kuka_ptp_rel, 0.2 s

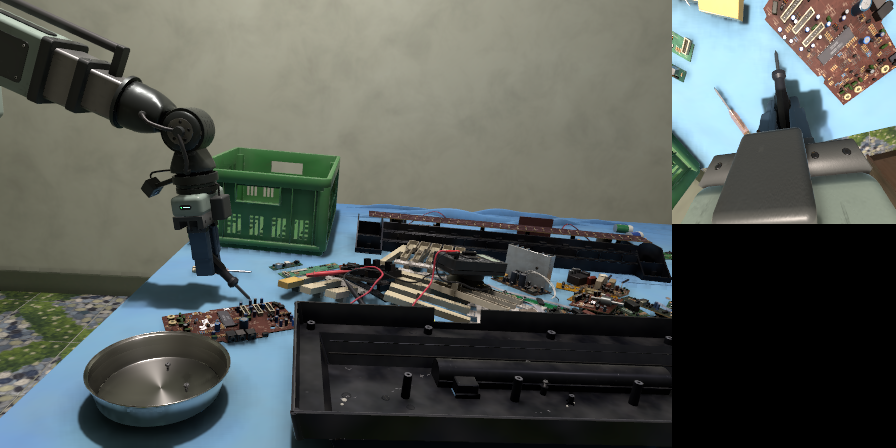R joints 8 71 32 32 -1 -61 5, 611 -79 53, 16 -3 -99, -22 -98 0, 19. Camera 746 -846 342, 9 96 -26, 99 -7 8

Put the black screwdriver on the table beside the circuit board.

PTP_REL {A1 0.01, A2 -0.77, A3 2.7, A4 2.7, A5 0.33, A6 -1.69, A7 -0.15}
GRIP(17.6)
